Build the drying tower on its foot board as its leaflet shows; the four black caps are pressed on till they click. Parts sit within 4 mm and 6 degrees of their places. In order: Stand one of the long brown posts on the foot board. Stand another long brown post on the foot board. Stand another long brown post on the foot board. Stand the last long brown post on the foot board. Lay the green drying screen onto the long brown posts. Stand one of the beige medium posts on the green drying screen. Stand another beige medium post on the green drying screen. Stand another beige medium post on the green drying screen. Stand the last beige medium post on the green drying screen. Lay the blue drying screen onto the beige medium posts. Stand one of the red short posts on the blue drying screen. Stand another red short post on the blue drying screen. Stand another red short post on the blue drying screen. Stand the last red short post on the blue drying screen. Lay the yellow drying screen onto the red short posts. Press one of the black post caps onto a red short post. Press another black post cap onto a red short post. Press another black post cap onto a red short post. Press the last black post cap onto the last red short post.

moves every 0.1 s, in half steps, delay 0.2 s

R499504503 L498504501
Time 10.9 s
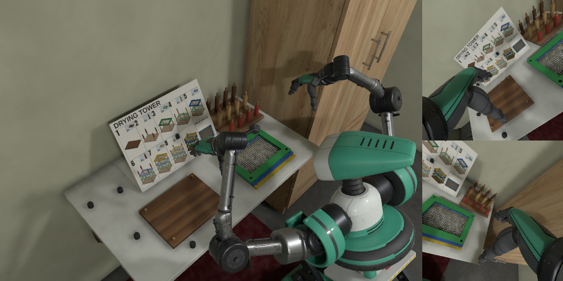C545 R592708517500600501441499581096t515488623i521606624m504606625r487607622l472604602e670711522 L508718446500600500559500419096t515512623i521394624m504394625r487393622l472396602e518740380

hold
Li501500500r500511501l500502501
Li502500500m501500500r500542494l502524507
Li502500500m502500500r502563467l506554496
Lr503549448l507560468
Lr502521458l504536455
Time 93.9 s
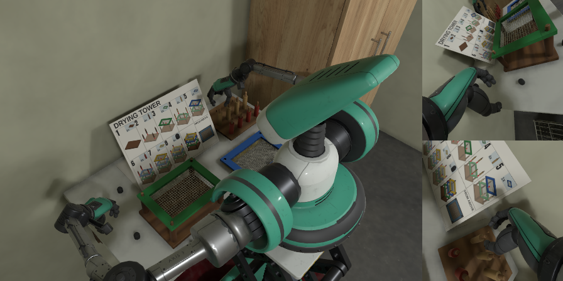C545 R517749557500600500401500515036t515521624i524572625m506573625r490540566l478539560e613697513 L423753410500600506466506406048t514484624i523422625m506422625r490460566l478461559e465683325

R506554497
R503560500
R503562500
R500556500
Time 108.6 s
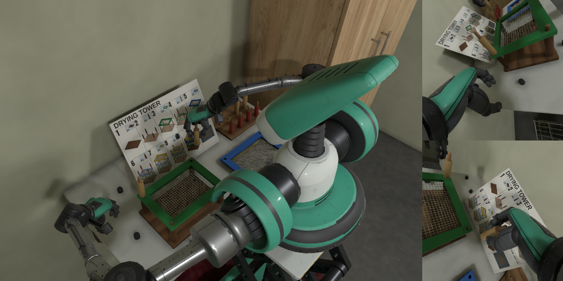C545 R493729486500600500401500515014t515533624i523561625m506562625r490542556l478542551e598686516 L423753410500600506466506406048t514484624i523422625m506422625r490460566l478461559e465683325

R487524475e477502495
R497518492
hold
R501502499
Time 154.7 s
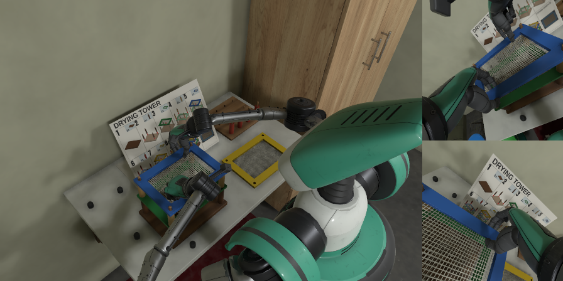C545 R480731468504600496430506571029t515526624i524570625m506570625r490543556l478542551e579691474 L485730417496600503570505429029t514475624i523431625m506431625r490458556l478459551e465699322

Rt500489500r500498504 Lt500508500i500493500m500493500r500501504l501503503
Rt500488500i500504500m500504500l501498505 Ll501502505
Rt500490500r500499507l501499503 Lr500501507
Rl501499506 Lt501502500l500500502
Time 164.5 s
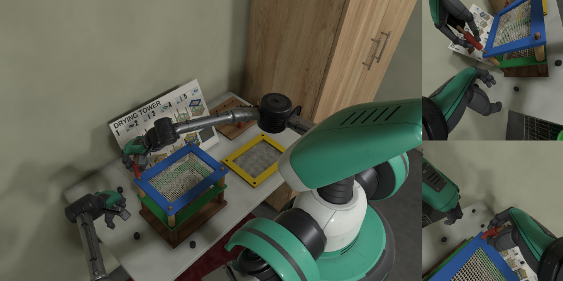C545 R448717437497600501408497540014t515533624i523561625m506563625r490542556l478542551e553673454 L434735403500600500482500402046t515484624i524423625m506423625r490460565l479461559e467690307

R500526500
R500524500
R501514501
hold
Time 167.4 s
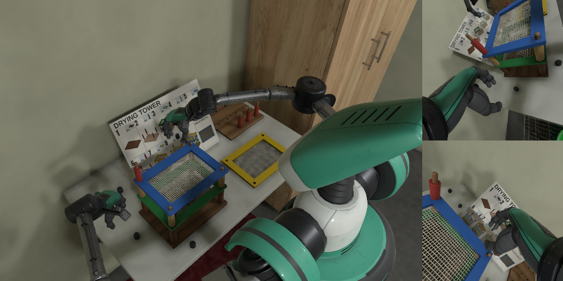C545 R478718475497600501412497548036t515521625i524572625m506572625r490540566l478539560e585675479 L434735403500600500482500402046t515484624i524423625m506423625r490460565l479461559e467690307

R570534583501506499500e566504511
R570534583499506499500e564506507
R570532583e561508504
R570534583500504500500e555508502
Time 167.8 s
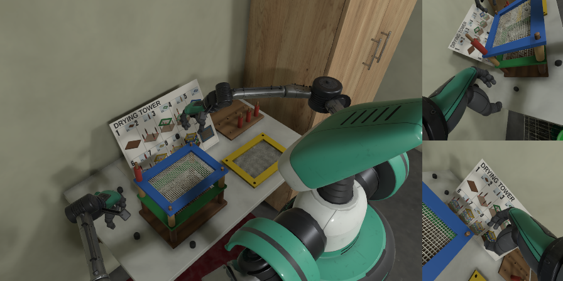C545 R492725493498600502414498551036t515521625i524572625m506572625r490540566l478539560e600678483 L434735403500600500482500402046t515484624i524423625m506423625r490460565l479461559e467691307

R570534583500506500500e552508499
R570534583500508500500e545504498
R570534583
R572534584500506500500
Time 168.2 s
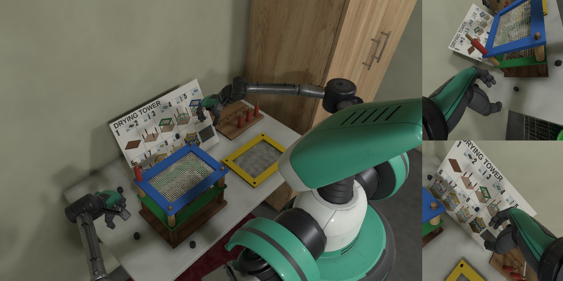C545 R504730509499600501416498554036t515521625i524572625m506572625r490540566l478539560e612680484 L434735403500600500482500402046t515484624i524423625m506423625r490460565l479461559e467690307

R572534584500506500500
R570534583501506499500
R570534583501506499500
R570534583500506500500
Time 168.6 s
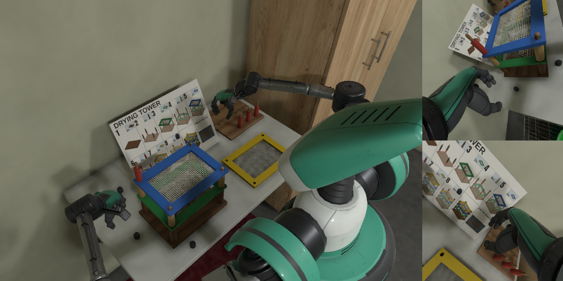C545 R520738529499600500418499558036t515521625i524572625m506572625r490540566l478539560e619682484 L434735403500600500482500402046t515484624i524423625m506423625r490460565l479461559e467690307

R568536580500506500500
R560538571500506500500e494506500
R542542549
R524542530
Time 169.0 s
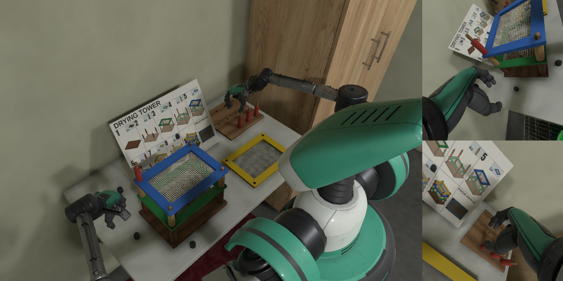C545 R534745547500600500421500561036t515521625i524572625m506572625r490540566l478539560e621685483 L434735403500600500482500402046t515484624i524423625m506423625r490460565l479461559e467690307

R509530511
hold
hold
hold
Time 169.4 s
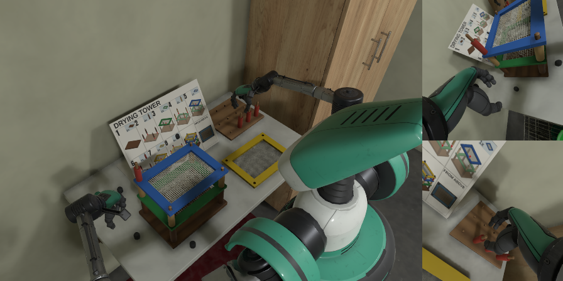C545 R540753554500600500422500562036t515521625i524572625m506572625r490540566l478539560e619687483 L434735403500600500482500402046t515484624i524423625m506423625r490460565l479461559e467690307

R503516500
R506534500
R506550500
R504556501
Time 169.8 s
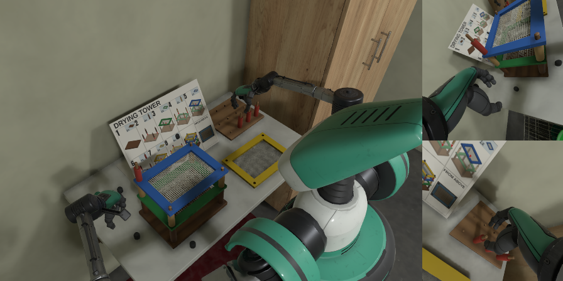C545 R541753554500600500422500562036t515521625i524572625m506572625r490540566l478539560e619688483 L434735403500600500482500402046t515484624i524423625m506423625r490460565l479461559e467690307

R503558500
R500556500
R500550500501502499500
R499540499
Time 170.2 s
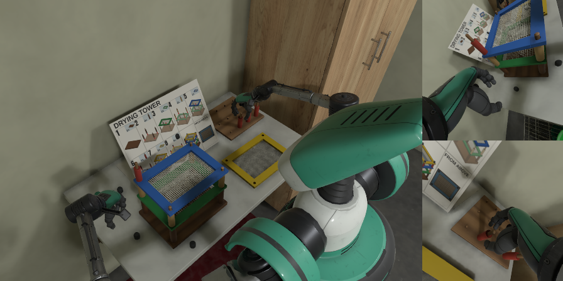C545 R542764554500600500421500562036t515521625i524572625m506572625r490540566l478539560e617692482 L434735403500600500482500402046t515484624i524423625m506423625r490460565l479461559e467690307

R500524500
hold
hold
hold
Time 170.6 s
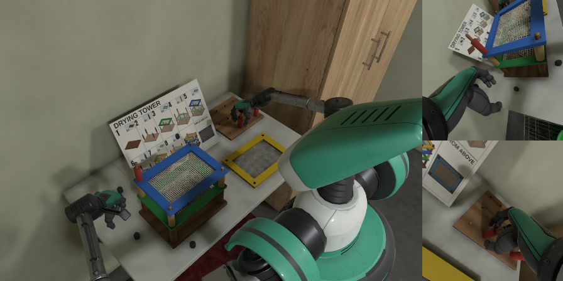C545 R541772554501600500422500562036t515521625i524572625m506572625r490540566l478539560e614696481 L434735403500600500482500402046t515484624i524423625m506423625r490460565l479461559e467690307

Rt500507500i500496501m501495501
Rt500512500i500490501m501490501
Rt500511500i500488500m500488500
Rt500505499i500493499m500494499
Rt500503499i500498499m500499499
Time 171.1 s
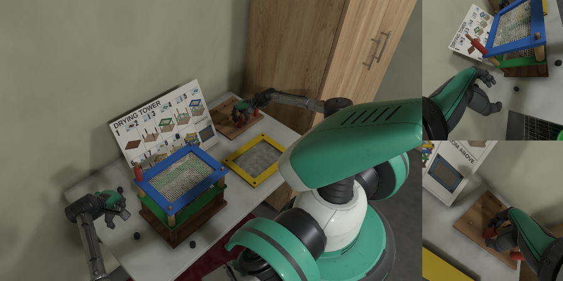C545 R541772554501600500422500563021t515530625i524565626m507565626r490540566l478539560e614696481 L434735403500600500482500402046t515484624i524423625m506423625r490460565l479461559e467690307

Rt501510497i499497499m500497498r500501499l501501498
Rt502515495i499494498m499494497r500500497
Rt502516495i499493498m499493497l501500497
R500492500i499492497m500492497r500500497l501500497
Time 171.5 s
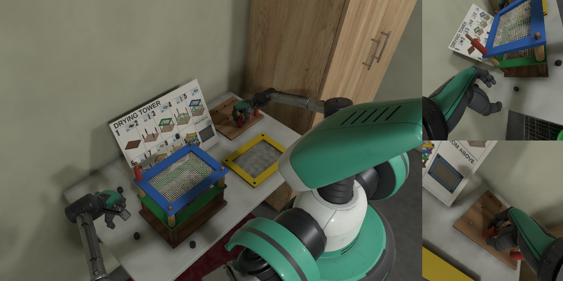C545 R541772554501600500422500563016t515532624i524562625m506563625r490540565l479539559e614696481 L434735403500600500482500402046t515484624i524423625m506423625r490460565l479461559e467690307

R500474500r500500497
R494450492500498500500r500500497l500500498
R483434477i498492498r500500497l500500498e533458506
R470430459500496500500e530456506
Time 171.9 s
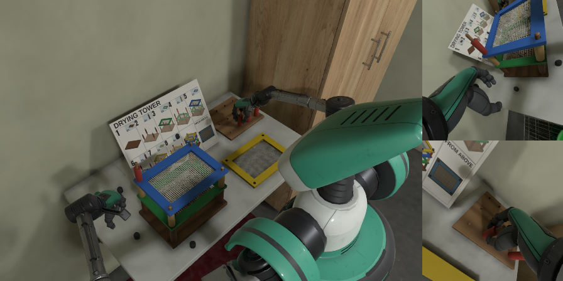C545 R541769554501600500422500563014t515533624i524562625m506562625r490540561l479540555e615695481 L434735403500600500482500402046t515484624i524423625m506423625r490460565l479461559e467690307

R456438441499494501500m499493498r500501497l500501498e523466505
R448446429497492500500e517472502
R444448425499492499500
R444446425500492500500t501514495r500501499l500501499
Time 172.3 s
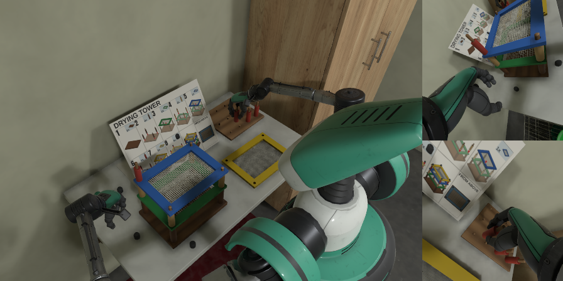C545 R535755544500600500420500560014t515533624i524562625m506562625r490540558l479540553e621688483 L434735403500600500482500402046t515484624i524423625m506423625r490460565l479461559e467690307

R444448425500492500500
R444448425499492499500
R444448425497492500500r499501499l500501499
R444448425497492500500e479480505
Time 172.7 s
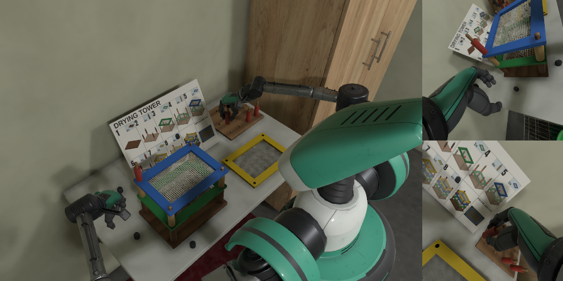C545 R524743528500600501417500556014t515533624i524562625m506562625r490541557l478541552e622684483 L434735403500600500482500402046t515484624i524423625m506423625r490460565l479461559e467690307

R446450426499492499500e476476505
R444448425500492500500e471476506
R444448425500492500500
R444448425500492500500
